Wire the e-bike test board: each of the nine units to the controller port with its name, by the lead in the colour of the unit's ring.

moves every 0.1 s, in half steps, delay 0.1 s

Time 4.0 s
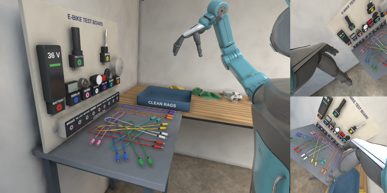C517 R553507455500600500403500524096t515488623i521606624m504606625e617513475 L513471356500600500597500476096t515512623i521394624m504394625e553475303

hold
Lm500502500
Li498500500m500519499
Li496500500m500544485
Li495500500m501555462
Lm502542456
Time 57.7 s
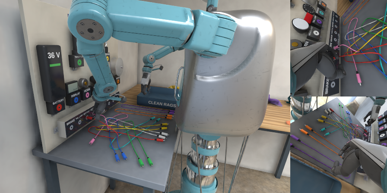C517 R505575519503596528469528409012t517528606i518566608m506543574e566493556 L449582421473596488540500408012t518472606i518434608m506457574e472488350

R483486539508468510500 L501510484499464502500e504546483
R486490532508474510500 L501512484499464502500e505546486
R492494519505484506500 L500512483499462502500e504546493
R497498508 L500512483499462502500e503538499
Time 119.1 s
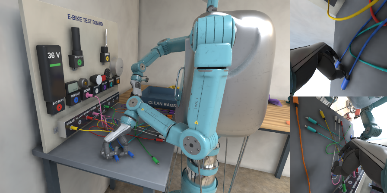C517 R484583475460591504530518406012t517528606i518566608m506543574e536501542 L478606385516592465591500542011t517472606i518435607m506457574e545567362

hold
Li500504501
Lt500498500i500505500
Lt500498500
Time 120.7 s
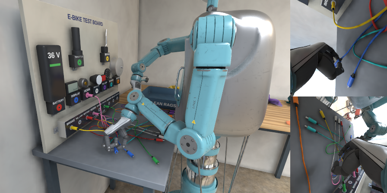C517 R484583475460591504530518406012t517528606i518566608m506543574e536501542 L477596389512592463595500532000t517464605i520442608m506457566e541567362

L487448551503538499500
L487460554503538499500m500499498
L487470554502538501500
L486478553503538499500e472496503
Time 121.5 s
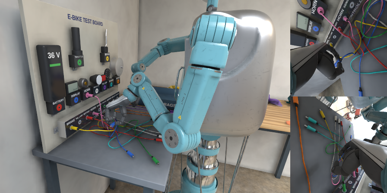C517 R484583475460591504530518406012t517528606i518566608m506543574e536501542 L470583412492593465597500477000t517464605i521443608m506456563e531566365

L487492554503538499500
L487492554503538499500
L486492553503538499500e458488498
L486492553504538498500e439480487
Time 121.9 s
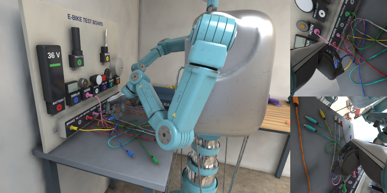C517 R484583475460591504530518406012t517528606i518566608m506543574e536501542 L467581424483594470587500451000t517464605i521443608m506456563e524564366

L487492551504536498500t503491496i500512493m500499500e431474484
L488494553502536497500t503488494i500514491e444478493
L488492553501538498500t503486492i501516489
L487492554503538499500t503486493m500500499
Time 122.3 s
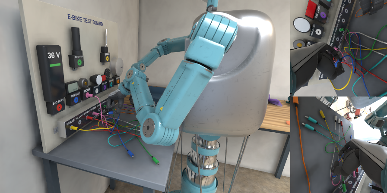C517 R484583475460591504530518406012t517528606i518566608m506543574e536501542 L464580435477594476571499429000t518464605i521443608m506455563e512559365

L487492554504538498500t503488494i501513491
L487492554502538497500t502492497i501510494e452472506
L486492553502538497500t502492496e446466505
L486492553502538497500t501490495i502511493
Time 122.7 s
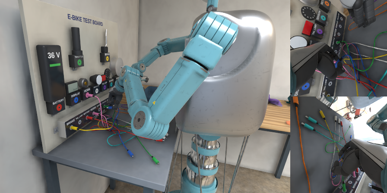C517 R484583475460591504530518406012t517528606i518566608m506543574e536501542 L462578447473595484548499412001t519465606i518443607m506455562e503554368

L487492554502538497500t502487494i503513492
L487490554501538498500t502485492i503515490
L488490553501538498500t502483491i504517488
L487492554502538497500t503481489i505519486
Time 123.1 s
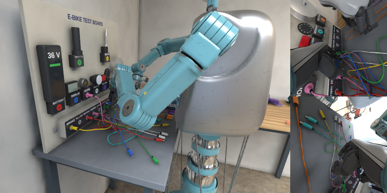C517 R484583475460591504530518406012t517528606i518566608m506543574e536501542 L459576459471596493522499402000t519464606i519443607m506455562e496548374

L487492551502536497500t503479487i505520484
L489492548501532498500
L491494538501526498500
L495496521503516499500
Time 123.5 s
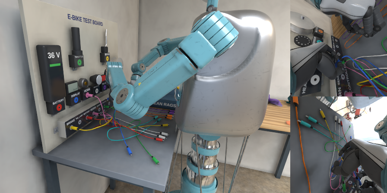C517 R484583475460591504530518406012t517528606i518566608m506543574e536501542 L456575470473596501494499400000t519464605i519443607m506455562e491542381

L499498509
hold
L500500500t502483490i504518487
Lt501487493i503514490m500499499
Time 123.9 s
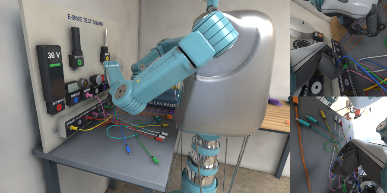C517 R484583475460591504530518406012t517528606i518566608m506543574e536501542 L456574471473596503492500400000t519464605i519443607m506455562e491542382

Lt501491496i503511493
Lt501492497i502510494
L500502500i499511493
hold
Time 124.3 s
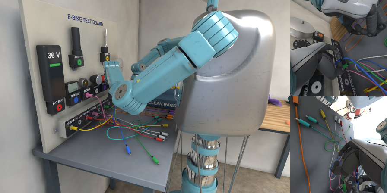C517 R484583475460591504530518406012t517528606i518566608m506543574e536501542 L456574471472596503492500400001t517464606i523443608m506454561e491542382

Lm500501501
hold
hold
B499500495
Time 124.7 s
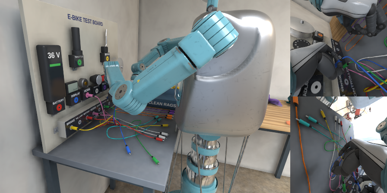C517 R484583475460591504530518406012t517528606i518566608m506543574e536501542 L456575471473596503492500400001t518465606i519443607m506455562e491542382

B498499481
B496498463
Lt502489495 B494497450
Lt503487494i503513491 B494497446
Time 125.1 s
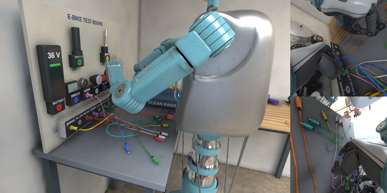C517 R490583482460591508522518404012t517528606i518566608m506543574e550501546 L461575481473596505484500401001t518465606i519443607m506455562e489542391

Lt503484492i504515489 B495497452
Lt503482490i504517487 B496498467
Lt503480489i504518486 B498499486
L498500499500500500500t503479487i505520484
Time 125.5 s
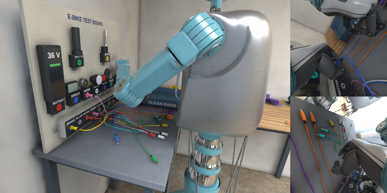C517 R501583493461591512510518402012t517528606i518566608m506543574e565501548 L473575495474596508472500404000t518465606i519443607m506455562e489542400

L498500499
Lt503479488
hold
R500500500
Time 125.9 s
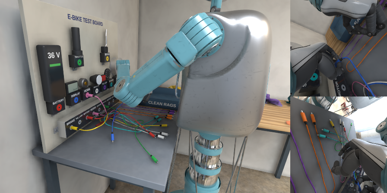C517 R501583493461591512510518402012t517528606i518566608m506543574e565501548 L472575495473596508472500404000t518464605i519443607m506455562e489542400

hold
hold
hold
L493512510502500508500
L485524519504500515500
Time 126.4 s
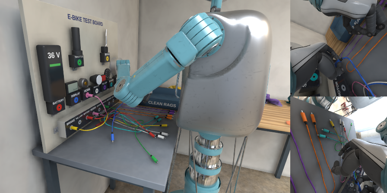C517 R501583493461591512510518402012t517528606i518566608m506543574e565501548 L472575495473596508472500404000t518464605i519443607m506455562e489542400

L478538519
L474544514500500500500
L474542509499502494500
L479536505498500492500
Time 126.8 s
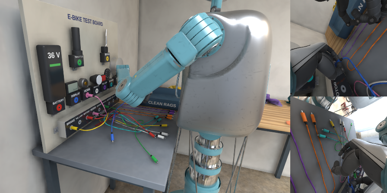C517 R501583493461591512510518402012t517528606i518566608m506543574e565501548 L467583499469595509471500404000t518464605i519443607m506455562e490541403

L482530502497500493500
L484526502499500494500
L490516500
hold
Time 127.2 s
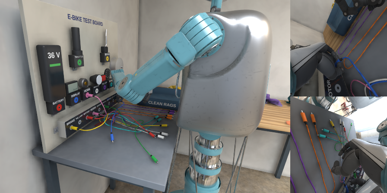C517 R501583493461591512510518402012t517528606i518566608m506543574e565501548 L463589499473596508471500404000t518464605i519443607m506455562e490540406

hold
Lt503484492i504518486
Lt502488495i503515489m500499499
Lt502492497i503512491
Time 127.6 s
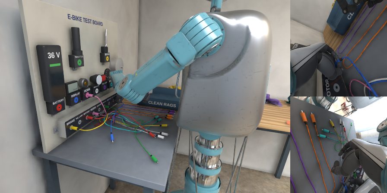C517 R501583493461591512510518402012t517528606i518566608m506543574e565501548 L463590499473596508471500404000t518464605i519443607m506455562e490540406

Lt502493498i502511492
hold
hold
Lt501491497i502510493m500501501
